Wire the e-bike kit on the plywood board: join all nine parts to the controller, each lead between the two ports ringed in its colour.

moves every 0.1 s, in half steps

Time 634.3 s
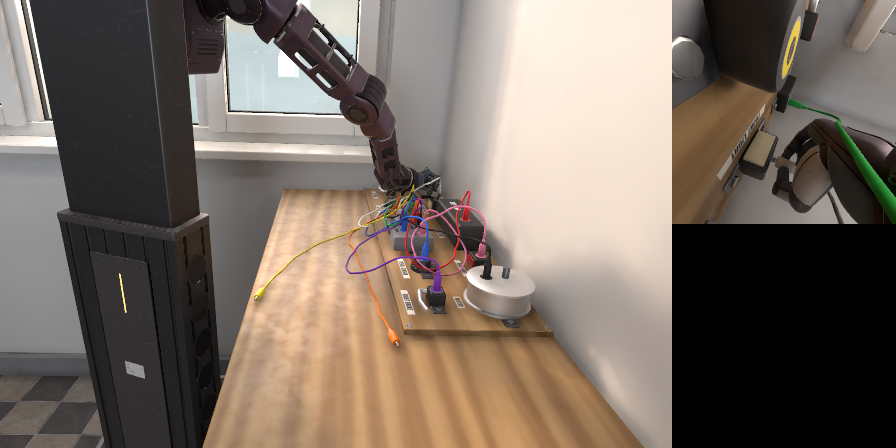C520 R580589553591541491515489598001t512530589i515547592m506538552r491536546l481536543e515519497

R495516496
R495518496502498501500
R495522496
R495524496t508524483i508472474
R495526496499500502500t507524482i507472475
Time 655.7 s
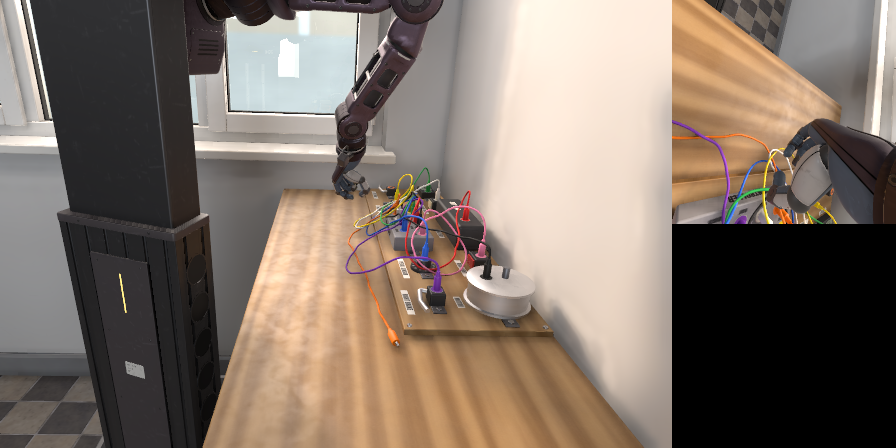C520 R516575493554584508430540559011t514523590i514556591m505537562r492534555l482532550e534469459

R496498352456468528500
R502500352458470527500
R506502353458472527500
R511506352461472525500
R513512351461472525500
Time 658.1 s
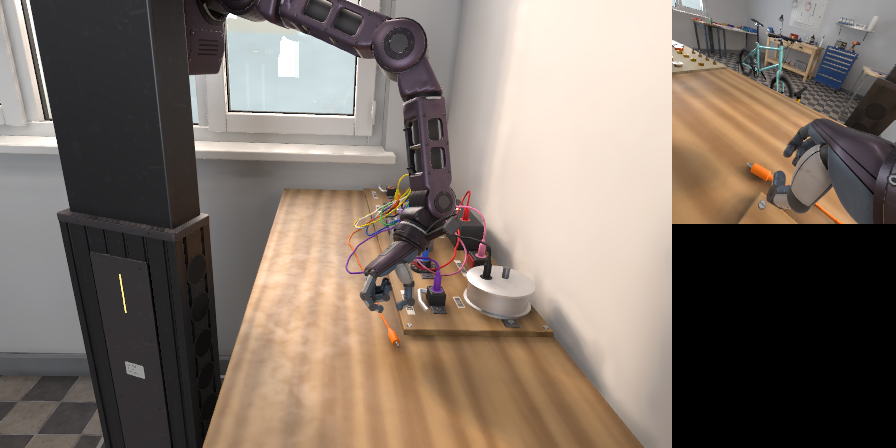C520 R525593402510590458403500477011t514523590i514556591m505537562r492534555l482532550e528494451

hold
hold
R500508492500504500500
R503518482500508500500
R505530470500514500500
R506536466500516500500
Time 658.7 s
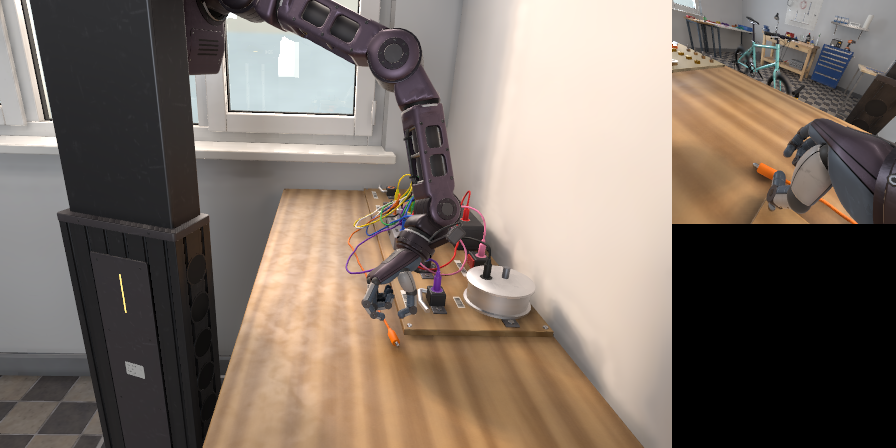C520 R526596399508590457402500482011t514523590i514556591m505537562r492534555l482532550e525500449

R503534476500512500500
R499528489500506500500
R498518499
R499512504
R499506504
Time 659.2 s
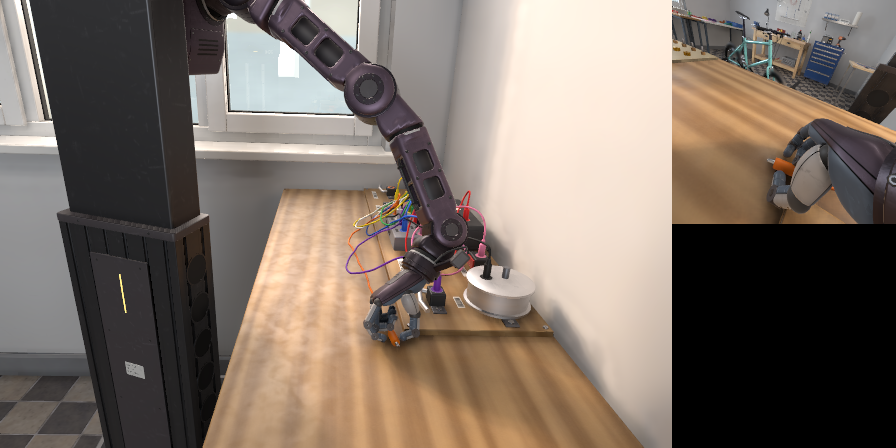C520 R526603395505590457401500488011t514523590i514556591m505537562r492534555l482532550e516513447

R499504504
Rm500500502
hold
Rt500500501
hold
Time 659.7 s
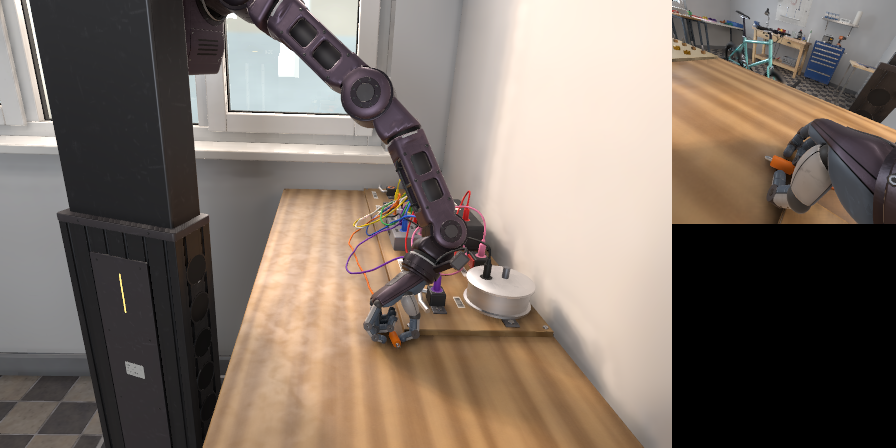C520 R527603395505590457401500488011t514523590i515556591m505537562r492534555l482532550e515514447

hold
hold
Rt500504500i500495500
hold
hold
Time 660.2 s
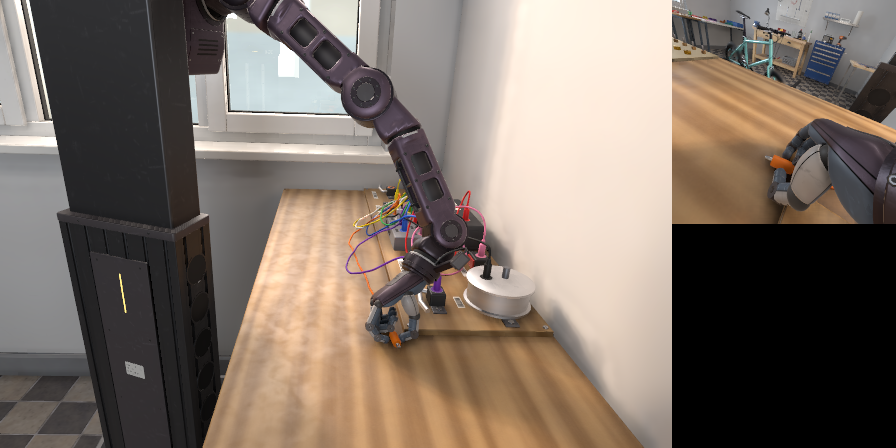C520 R527603395505590457401500488006t515526590i515552591m505537562r492534555l482532550e515514447

Ri501495500
Rt500497500i501495500
hold
Rt500499500i500500499
Rt501511496i502491494m500500499r500500499l500501499
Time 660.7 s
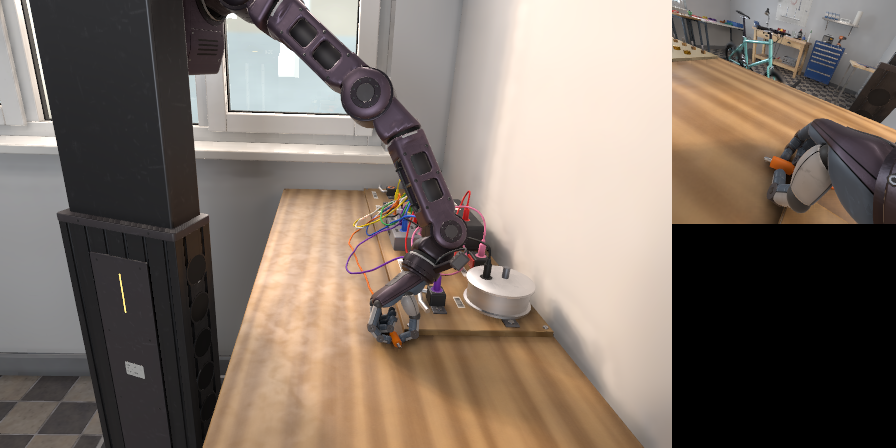C520 R527603395505590457401500488006t515524590i516548591m505537562r492534555l482532550e515514447

Rt503522488i504482486m500500497r500500497l500500498
Rt504527482i505477481
Rm500500497l501500498
Rt503523486i504480485m500500497r500500498l501501498
Rt503518490i504483489r500500498
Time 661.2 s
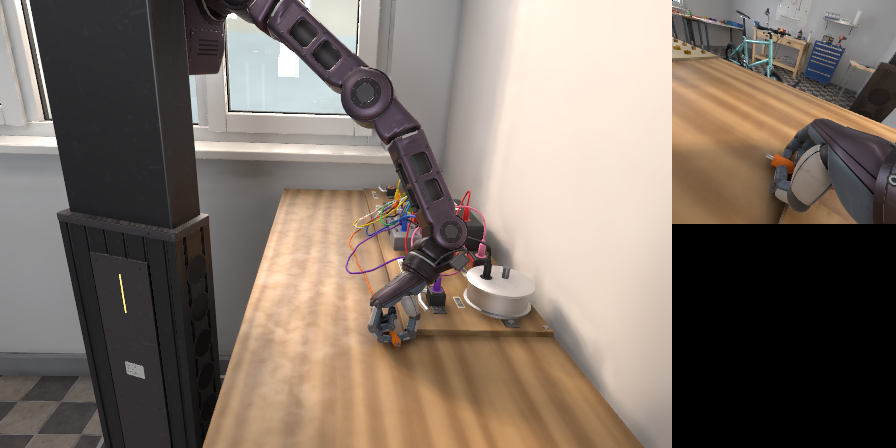C520 R527603395505590457401500488001t515529589i516547590m505537558r492534552l483533547e515514447

Rt502513493i503486492m500500497r500500498l500500498
Rt501511494i502488493r500500498l500500498
Rm500500498r500500498
Rm500500498r499500498l500500498
hold
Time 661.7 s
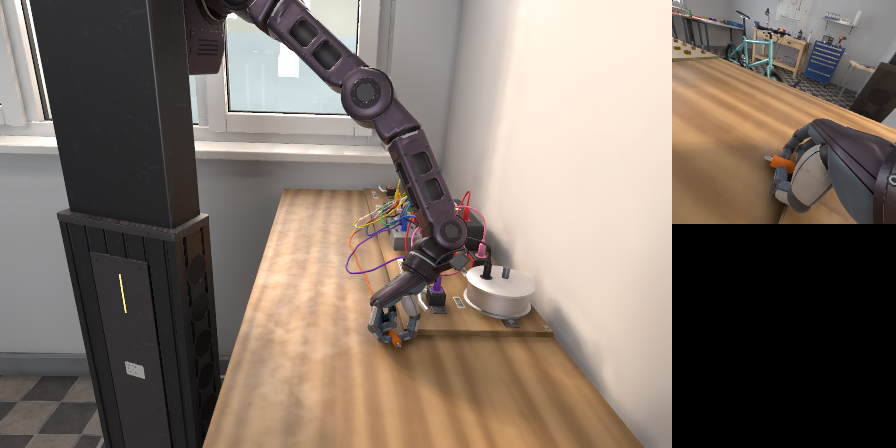C520 R527603395505590457401500488002t514528589i517547591m505537555r492534549l482533544e515514447

R495496503
R493490502m500501498r500501499l500501499
R483482501498502499500
R466476500498506499500
R441476500500510500500
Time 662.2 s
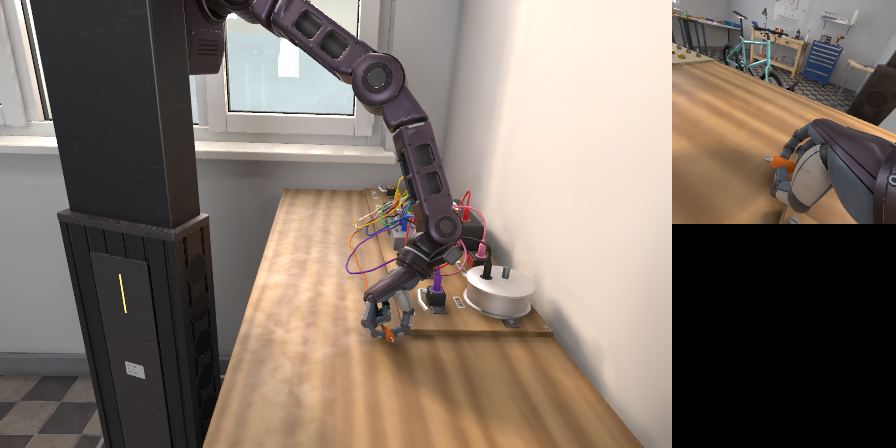C520 R522600395505590456401500490002t514528589i517547591m505538552r492535548l482534543e519508447

R418478502500514500500
R403482503500518500500t503512495r500501499l500501500
R393486506500520500500
R390490510500522500500t503512494
R389490513500522500500t503513494r500501500
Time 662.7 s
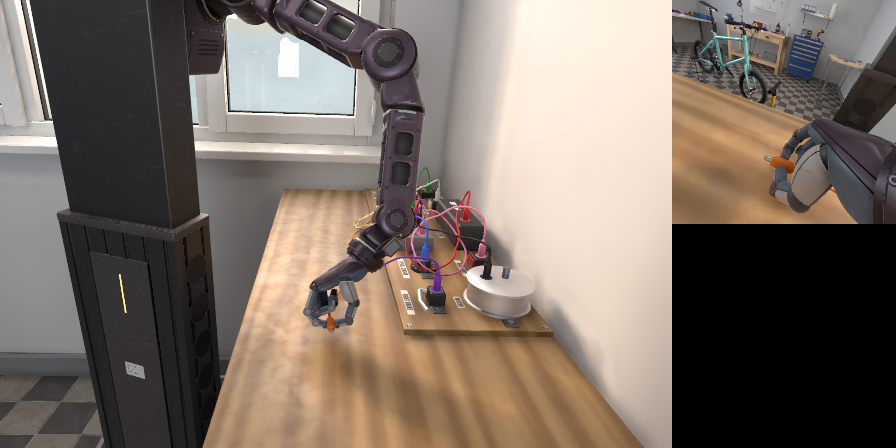C520 R498597396498590456400501505002t515528590i517547591m505538552r492536547l482535543e523499445

R397492516499522502500
R403492516501520503500
R420494515500516500500
R442496511500510500500
R466498508500506500500
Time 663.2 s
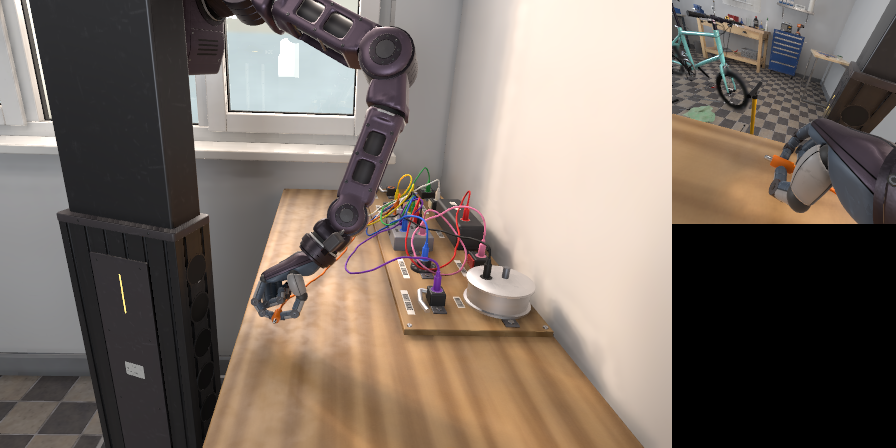C520 R479596398493590457402501518002t515528590i517547591m505538552r492536547l482535543e522499442

R484498505
R492498504
hold
hold
hold
R498494518502502501500
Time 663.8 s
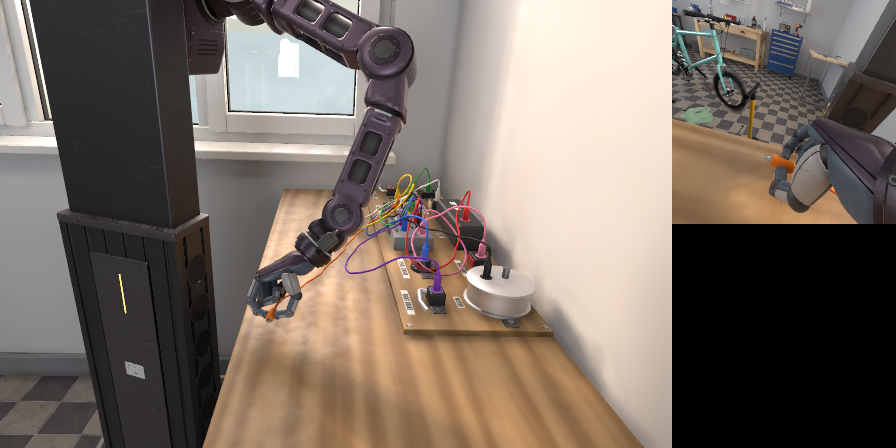C520 R478596399492590457402500519002t515528590i517547591m505538552r492536547l482535543e521499442

R498486541506502502500
R495474576510504503500
R491464602511504504500
R490456627515506505500
R490452639520506504500t503516492i502486491
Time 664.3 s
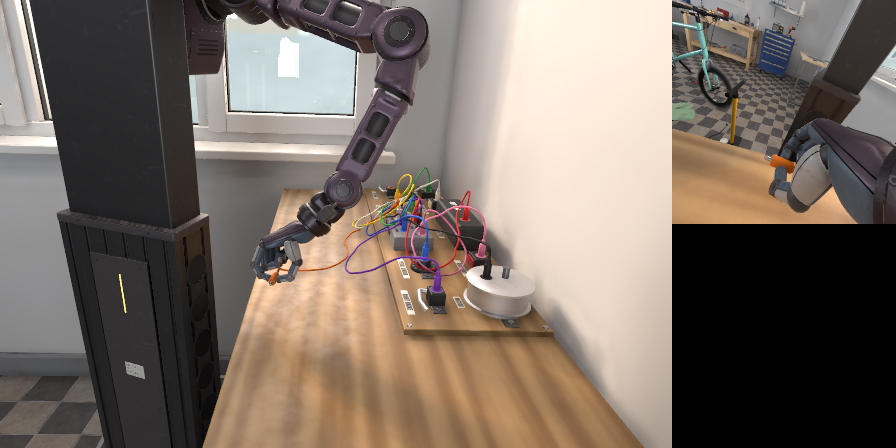C520 R476590417489593464402497522002t515528590i517547591m505538552r492536547l482535543e527491447

R490454646522508503500t503518490i502483489
R490456646522510503500t504521487i504481486
R491458648523512501500t504523485i505480484
R493458649525514500500t504525482i505478481
R495462651528516496500t504526481i506477480
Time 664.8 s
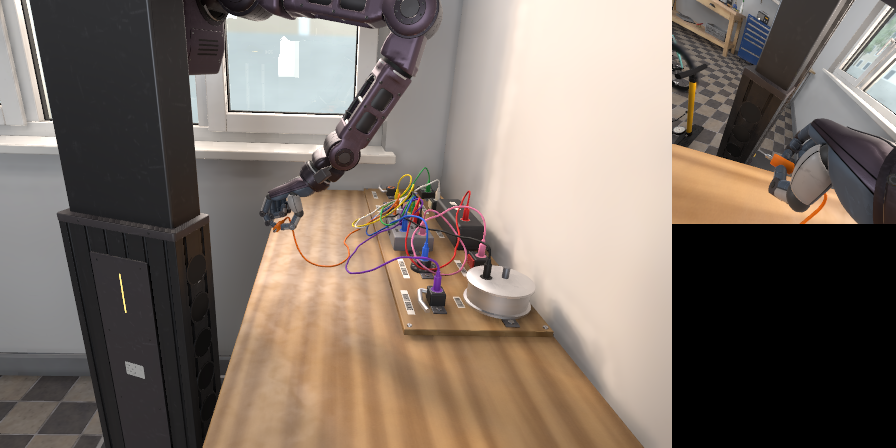C520 R474578456486598486405490529001t516528589i516547591m505538552r492536547l482535543e532479452

R497466652531518493500
R500470653533520489500t504525482
R504474648533520489500
R506484615526518489500
R506492581519514491500
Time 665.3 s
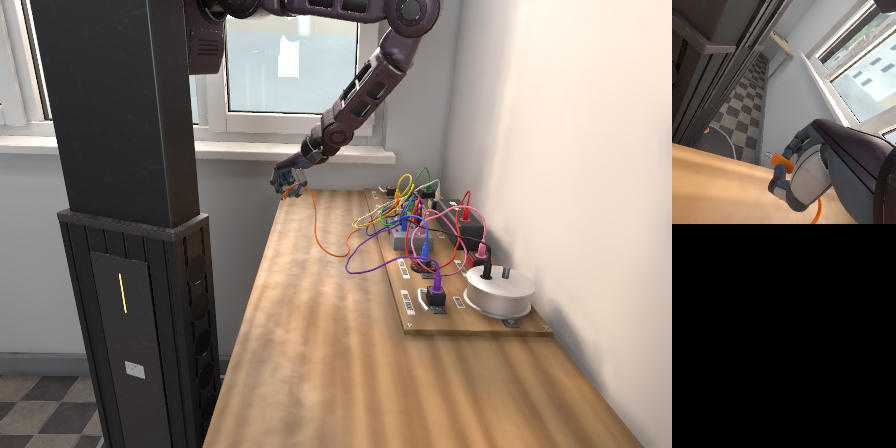C520 R476572488493599511409489541001t517529589i516547591m505538552r492536547l482535543e532477454

R503496558513510492500
R505496552513508493500t502522486i505479483l500500499
R505496552513510493500t501518490i504482488m500501499r499501498
R505496552514510494500t500513493i503486491l500501499
R512496575523518488500t500511494i502488492m500500499r500500499e491530482
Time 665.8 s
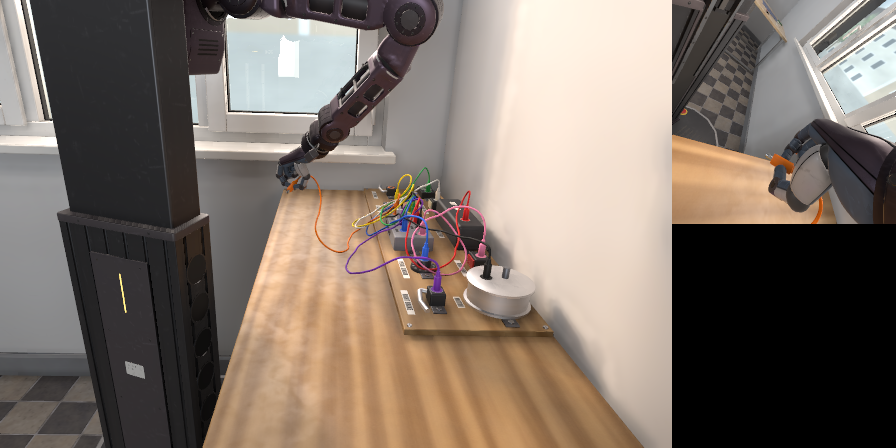C520 R477571499500598520412490546002t516528590i516547591m505539552r491537546l481535542e532479455

R527496609531526480500i503488492m500499500e484550478
R545500638540538473500t501512494m500499501r500500501l500499501
R564504652544544466500t502516492i503485489r500500501
R569508641540542464500t502519489i504483487
R577512635539540464500t503521487i505481485l501500500
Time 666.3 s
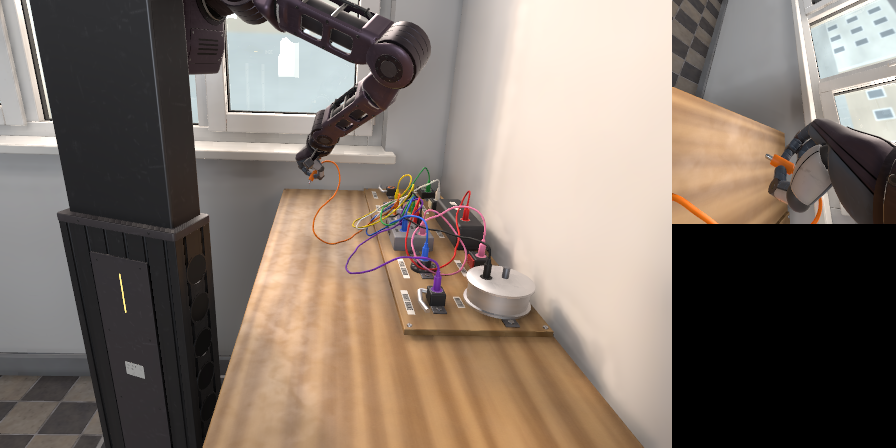C520 R489571528527586543425491565002t516528589i516547591m505538552r491537547l481535543e527496451

R586514627534540465500t503523485i505479482
R595514620530540463500t503525482i506477479
R601512613526540464500t503526482
R606512609521540465500e452586558
R610510605517538466500e456576574
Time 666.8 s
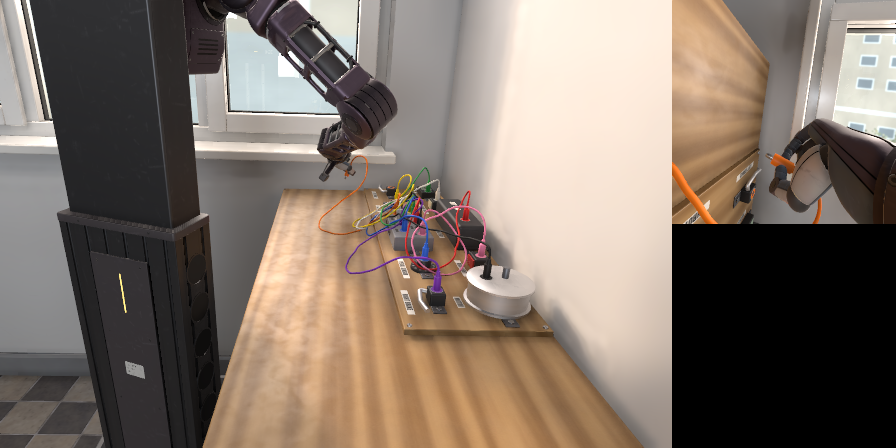C520 R513574555564562545448492585001t515529589i516547591m505538552r492537547l482535542e515520458

R614508605515536467500e457566589
R613506600510534468500
R610506597507530471500
R597510587503524476500
R581516576503518482500
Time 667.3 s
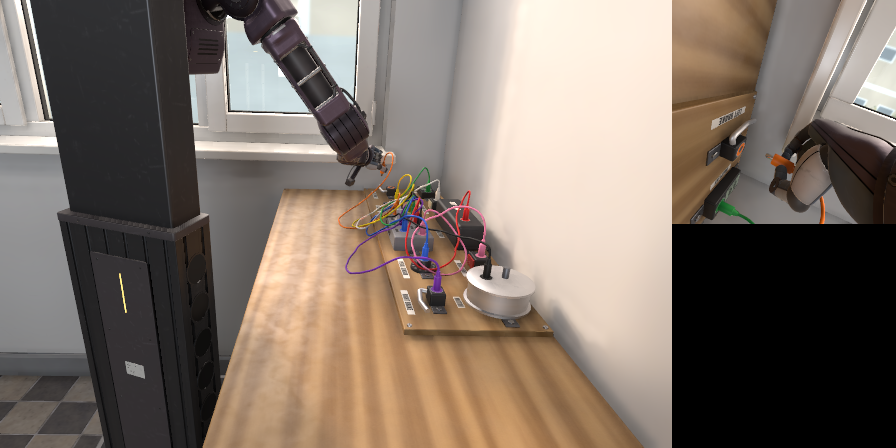C520 R543577579588539528472495596001t515529589i516547591m505538552r492537547l482535542e505532481

R554522557501510490500
R530524539
R512518521
R503512509501500498500t503524483
R499504504t502521487i505480484
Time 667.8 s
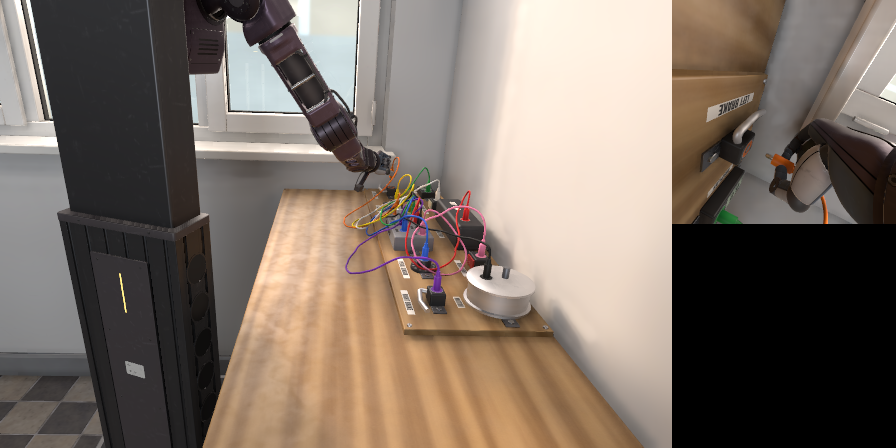C520 R549582586590536525475495597001t515529589i516547591m505538552r492537547l482535542e499534495

R499502502t502517490i504483487m500501499r500501499l500501499
Rt501512494i503487491
R497500501t501511495i503488492r500500499
Rl500499500
hold
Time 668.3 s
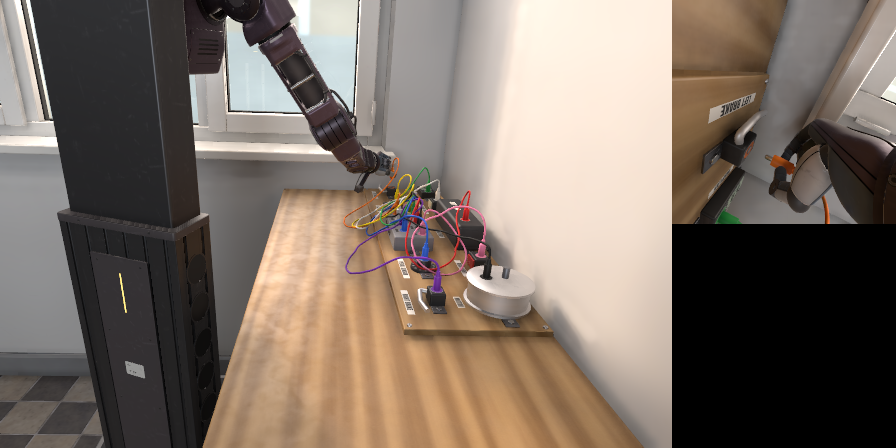C520 R549582586590536525475495597003t515527590i516547591m505539551r492537546l481536542e499534496

Rt501513494m500499501r500500501l500499501
hold
hold
R497498497
hold
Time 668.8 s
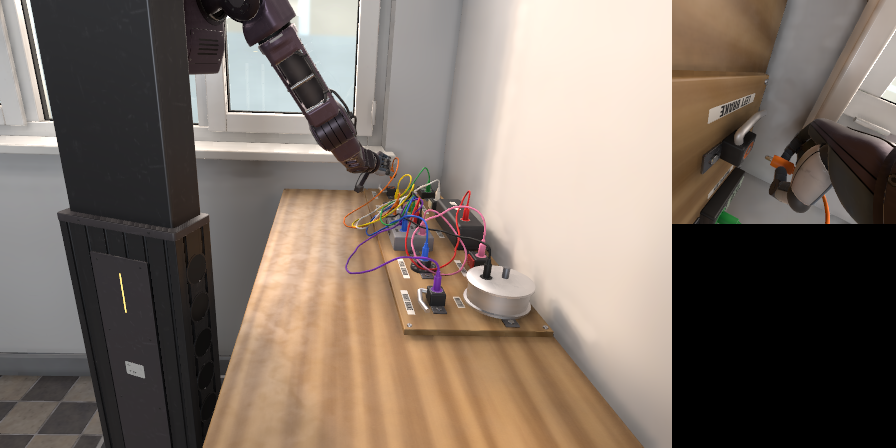C520 R549582586590536525475495597002t515527590i516547591m505538552r492537547l481535542e499534496

hold
hold
R501506498
R501514498501500498500
R498520499
R496522499501500498500
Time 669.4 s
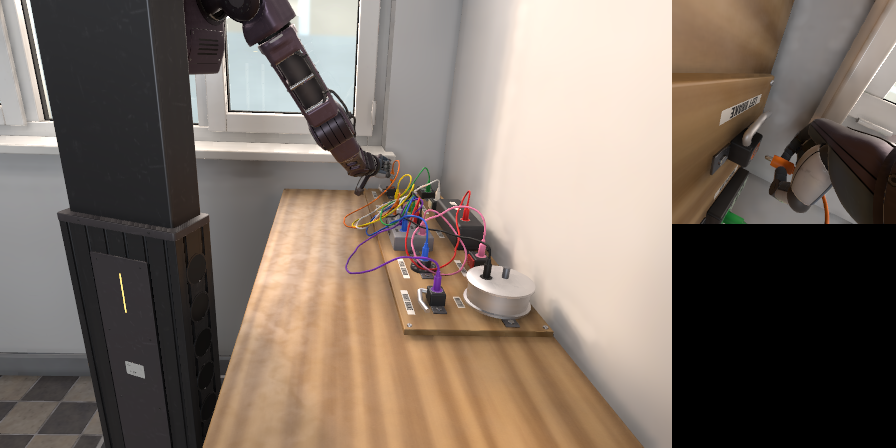C520 R549585586590536525475495597002t515527590i516547591m505538552r492537547l481535542e498534498

R498520499
R499516497
hold
R498504499
R498504499
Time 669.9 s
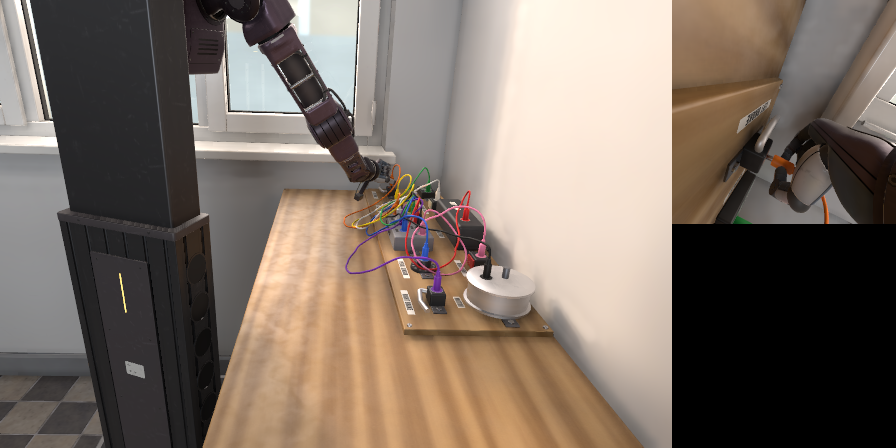C520 R549588586590535525475495597002t515528590i516547591m505538552r492537547l481535542e497533501

hold
Rt502515492i503486490
Rt503518490i504483488
Rt503521488i504481486
Rt504523485i505479483
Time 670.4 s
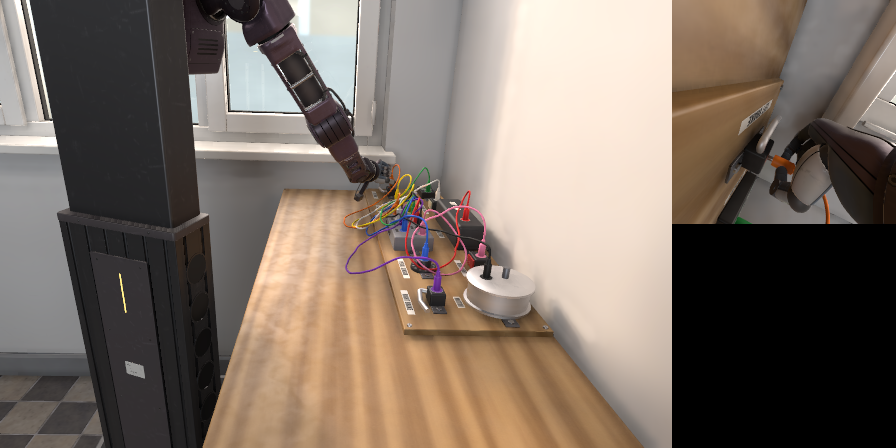C520 R549588586590535525475495597002t514528589i516547591m505538552r492537547l481535542e497533501

Rt504525483i506478480
R498504499t504525482i506477479
R499506497499500502500
R499510497501500503500
R499514496501500503500
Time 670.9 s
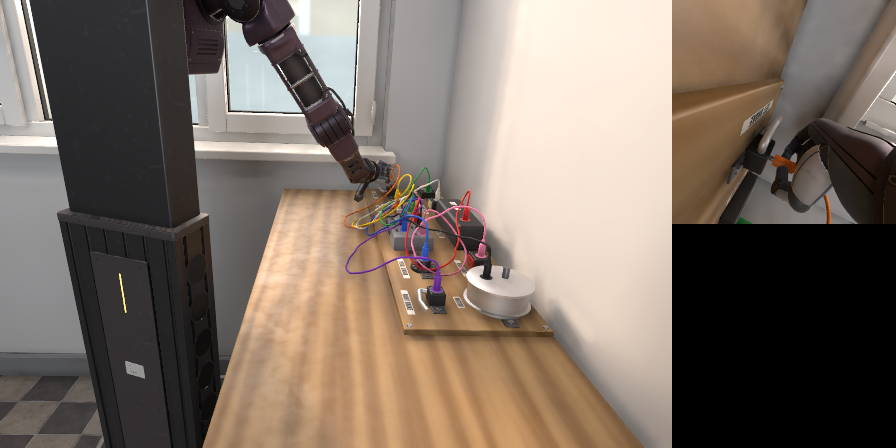C520 R550589585590536525475494597001t514529589i516548591m505538552r492537547l481535542e497533502

R497518495
R498520493500500500500
R500520494502500501500
R498520493
R498520493
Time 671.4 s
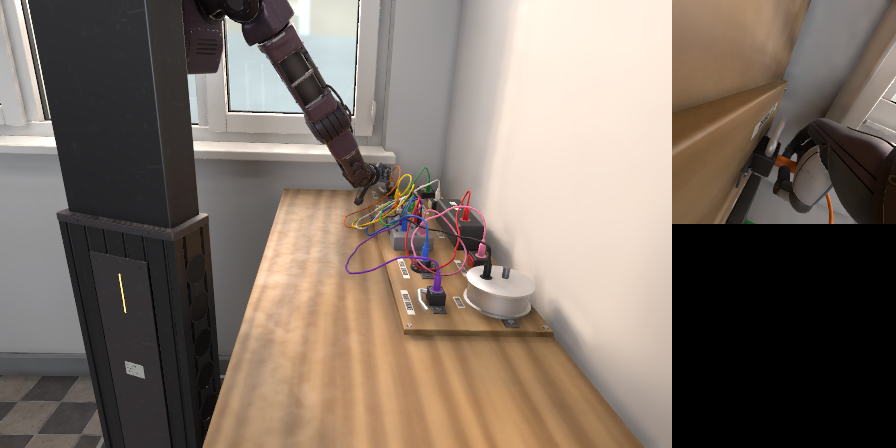C520 R550591585590535526475491596000t512531588i515549591m505538552r492537547l481535542e497532505

hold
R497514495494500500500
R497506497488500498500
R497498497486500498500
R496496499
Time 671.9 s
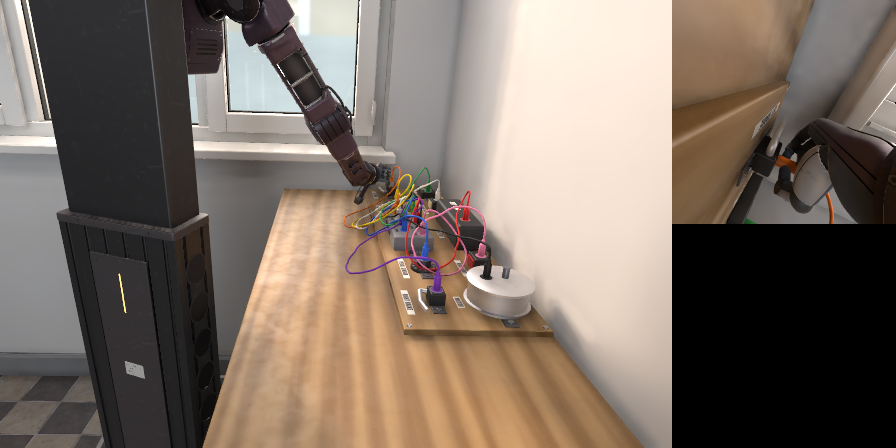C520 R550591585590536524475496597000t512531588i515549591m505538552r492537547l481535542e497533504

R498496499
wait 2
Rt504519488i505480486
Rt501507496i501492496
R497498497t500499500i500501500
Rt500497500i500503500
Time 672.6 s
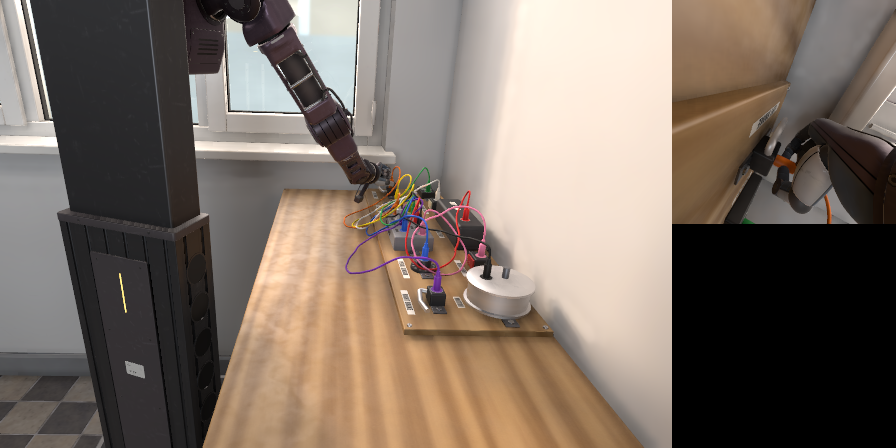C520 R550590585590536524475498597002t513529589i515549591m505538552r492537547l481535542e497533502

Rt500495500i499504500
Rt501494501i499505500m500499504r500498502l501499503
Ri499505500m500498506r500497504
Rt501498501m500499507r500499504l501498505
Ri500501500m500500505r500499503l500499503
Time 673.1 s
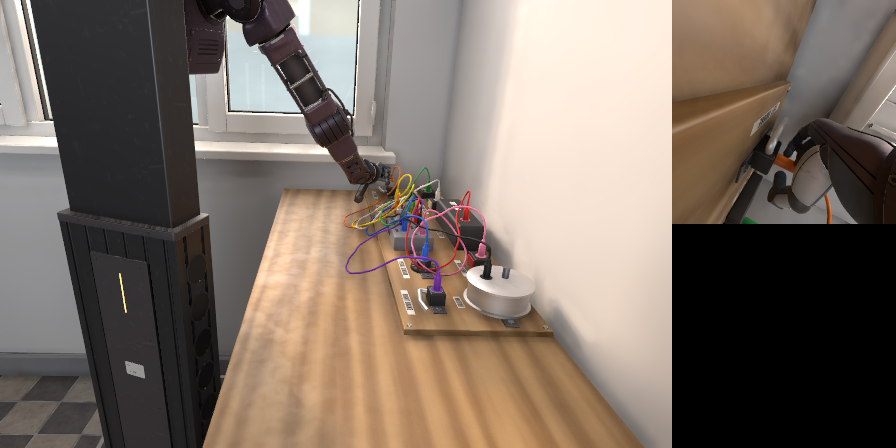C520 R550590585590536524475498597011t513523590i514557591m505536558r492534550l482534546e497533502

Rt501500501m500501504l500500503
Ri500499500m500500502r500500502l500500502
R494498498m500500503r500500502
R488496498
R476492495r500500502l500500501
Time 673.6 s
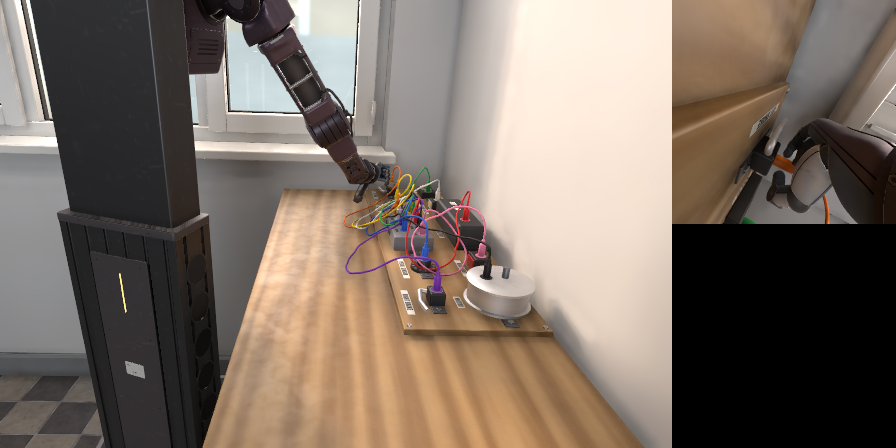C520 R549590585590536524475498597011t514523591i514556591m505536562r492534553l482533549e496534501

R463486491
R450470484
R443452480r500500501
R437434468501502498500
R433424454501506498500
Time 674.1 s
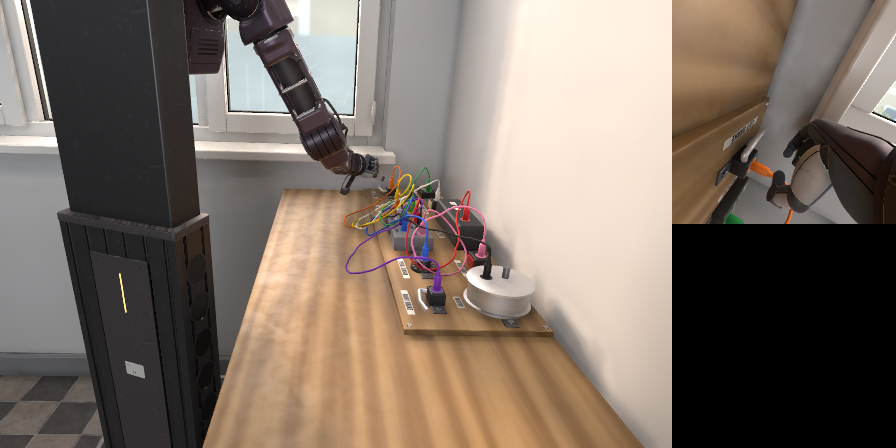C520 R539584582590537524476498597011t514523591i514556591m505536563r492534555l482533550e494539487

R429424432500514500500e504504413
R433428414500522500500
R438442397503530499500
R444452384503536499500
R451466376503540499500
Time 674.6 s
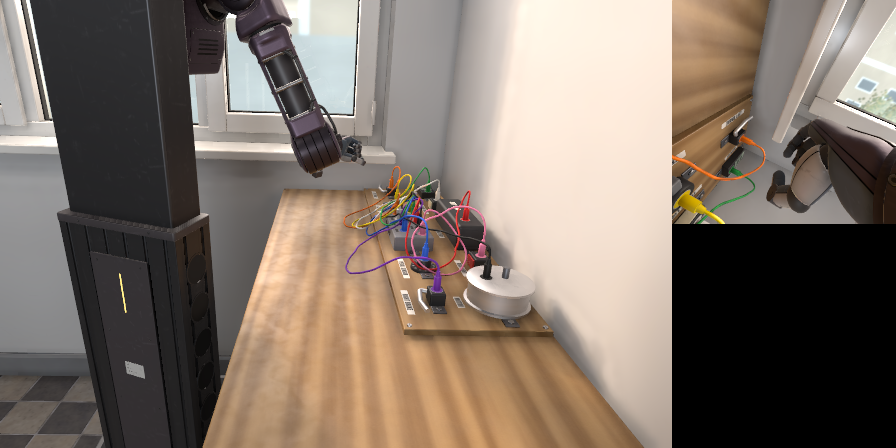C520 R523567559593537507494497600011t514523591i514556591m505536563r492534555l482533550e490540467

R456474371503542499500
R463482377503540497500e414510427
R469488392501538496500e394508437
R479494420501528498500e409506457
R486496450501518498500e434500475
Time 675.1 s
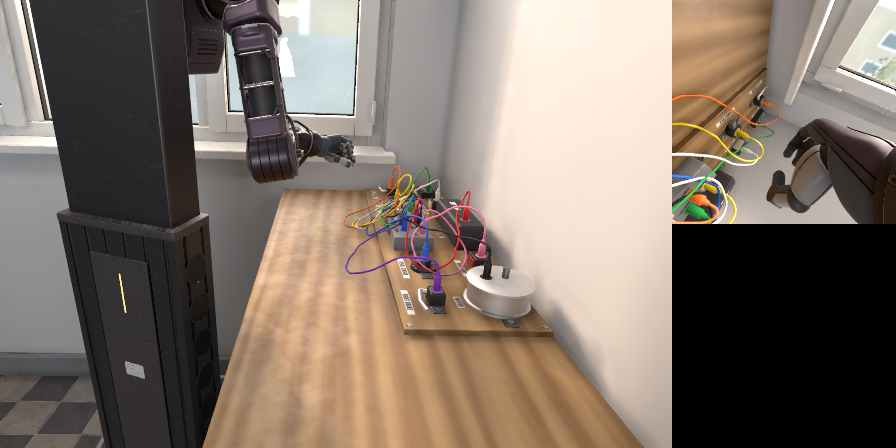C520 R515562531591537480523495597011t514523591i514556591m505536563r492534555l482533550e471542450

R493498475501510498500e464500487
R495500488
R497500495
R499500497498502499500
hold
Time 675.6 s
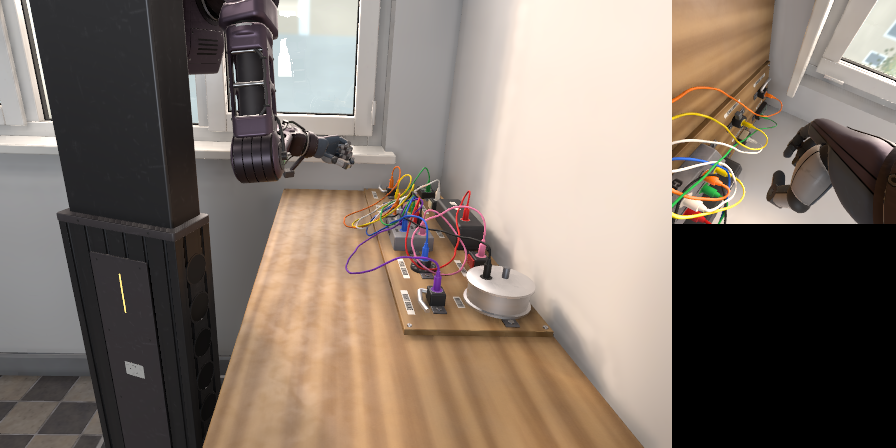C520 R514562526590537476528495596011t514523591i514556591m505536563r492534555l482533550e466542448

R497500501500502500500
R497500501
hold
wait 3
R499502504
hold
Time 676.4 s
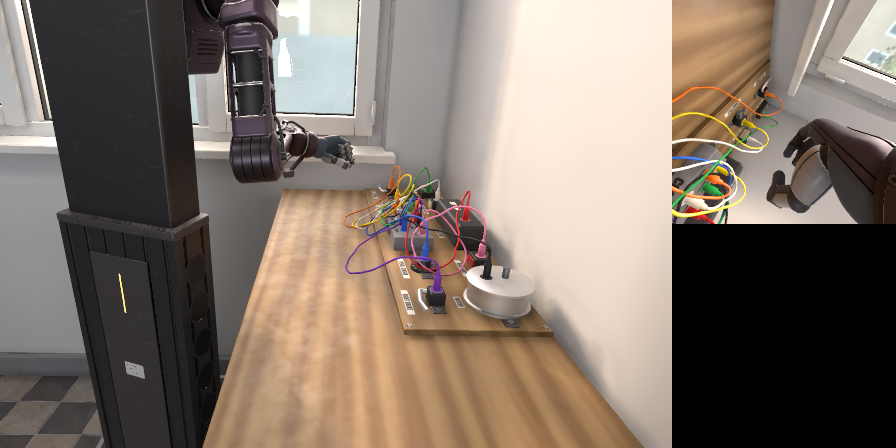C520 R514562526590537475529495596011t514523591i514556591m505536563r492534555l482533550e466542448

hold
hold
hold
hold
hold
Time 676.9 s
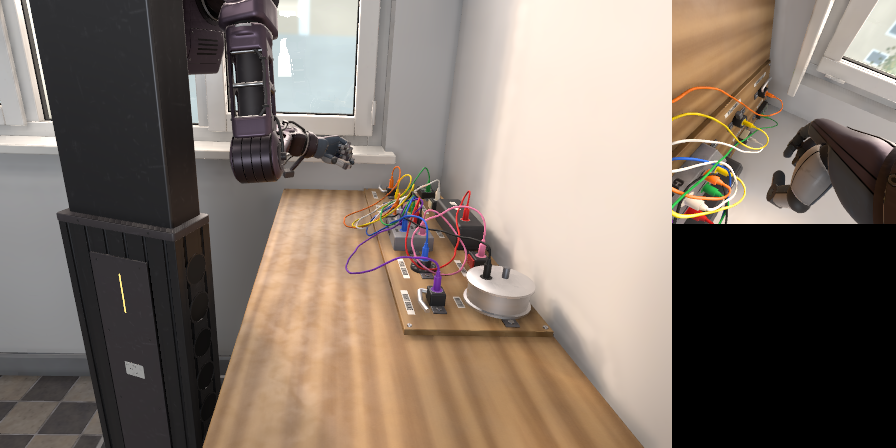C520 R514562527590537475529495596011t514523591i514556591m505536563r492534555l482533550e466542448

hold
hold
hold
hold
hold
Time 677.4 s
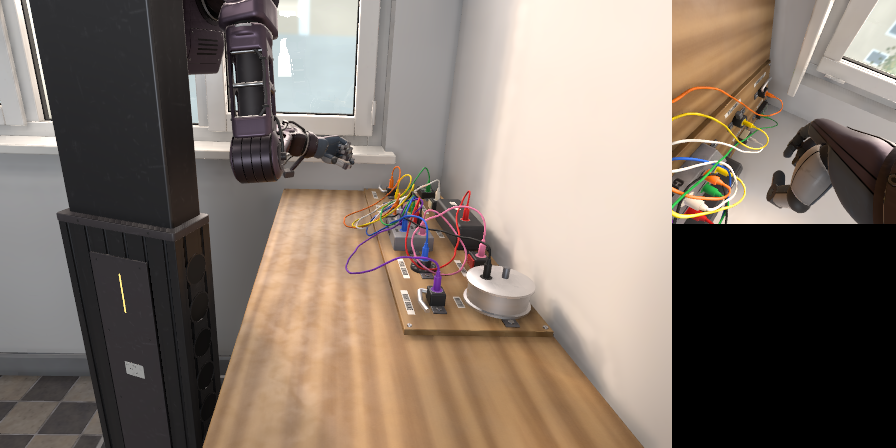C520 R514562527590537475529495596011t514523591i514556591m505536563r492534555l482533550e466542448

done
